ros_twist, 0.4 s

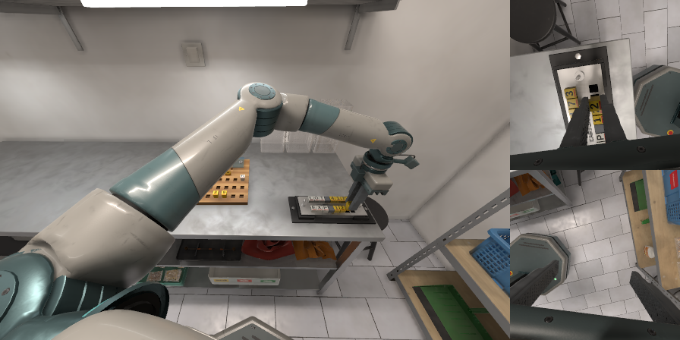R 338 -499 237, 0 0 -100, 0 -100 0, 128. L 609 -125 70, 0 0 -100, -92 -39 0, 20. Base. Head 24 41. Camera 131 31 550, 69 31 -66, 41 -91 0

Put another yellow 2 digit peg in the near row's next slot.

right_twist: {linear: {x: 0.000, y: 0.000, z: 0.000}, angular: {x: 0.00, y: 0.00, z: 0.00}}
right_gripper: {position: 0.128}
left_twist: {linear: {x: 0.001, y: 0.002, z: -0.015}, angular: {x: 0.00, y: 0.00, z: 0.00}}
left_gripper: {position: 0.000}
cmd_vel: {linear: {x: 0.000, y: 0.000}, angular: {z: 0.000}}
head: {pan: 0.00, tilt: 0.00}
